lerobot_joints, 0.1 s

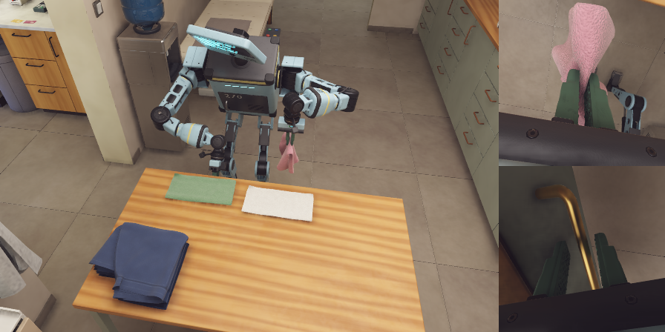R joints 102 24 -97 105 -149 80 2, 549 -61 719, 59 0 -81, -81 1 -59, 28. L joints 131 56 -80 109 -79 105 -124, 478 283 977, 0 1 -100, 0 -100 -1, 8. Torso joints 332. Base. Camera 1740 327 2033, -71 -13 -69, -17 98 0
{"right_j1.pos": 101.6, "right_j2.pos": 23.5, "right_j3.pos": -97.4, "right_j4.pos": 105.4, "right_j5.pos": -149.4, "right_j6.pos": 79.6, "right_j7.pos": 2.2, "right_grip.pos": 26, "left_j1.pos": 131.3, "left_j2.pos": 55.5, "left_j3.pos": -80.3, "left_j4.pos": 109.4, "left_j5.pos": -79.5, "left_j6.pos": 104.6, "left_j7.pos": -124.2, "left_grip.pos": 7, "t1.pos": 331.9, "forward.pos": 0.0, "left.pos": 0.0, "turn_left.pos": 0.0}

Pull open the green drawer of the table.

{"right_j1.pos": 101.7, "right_j2.pos": 23.7, "right_j3.pos": -97.5, "right_j4.pos": 105.5, "right_j5.pos": -149.4, "right_j6.pos": 79.2, "right_j7.pos": 1.8, "right_grip.pos": 0, "left_j1.pos": 131.3, "left_j2.pos": 55.5, "left_j3.pos": -80.3, "left_j4.pos": 109.4, "left_j5.pos": -79.4, "left_j6.pos": 104.6, "left_j7.pos": -124.0, "left_grip.pos": 4, "t1.pos": 331.9, "forward.pos": 0.1, "left.pos": 0.2, "turn_left.pos": 0.0}
